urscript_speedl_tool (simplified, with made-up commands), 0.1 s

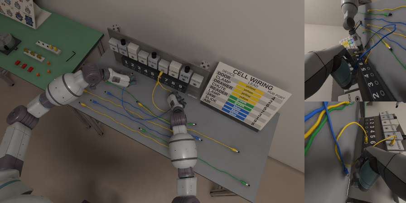R 184 1233 594, 58 61 54, -64 -7 77, 6, tips 24 39 133, 26 77 135, 9 54 93. L -132 1054 657, 38 63 68, -87 -1 49, 0, tips 24 -44 133, 27 -73 136, 9 -56 79. Base. Camera 1279, 0 91 42, 100 0 0

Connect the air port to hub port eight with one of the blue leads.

right: speedl(in_tool([0.048, -0.006, 0.071, 0.00, 0.00, 0.00]), a=5)
right: rq_move(241)
right: set_thumb([0.000, 0.000, 0.000])
right: set_index([0.000, 0.000, 0.000])
right: set_middle([0.000, 0.000, 0.000])
left: speedl(in_tool([0.000, 0.000, 0.000, 0.00, 0.00, 0.00]), a=5)
left: rq_move(255)
left: set_thumb([0.000, 0.000, 0.000])
left: set_index([0.000, 0.000, 0.000])
left: set_middle([0.000, 0.000, 0.000])
set_base([0.000, 0.000, 0.00])
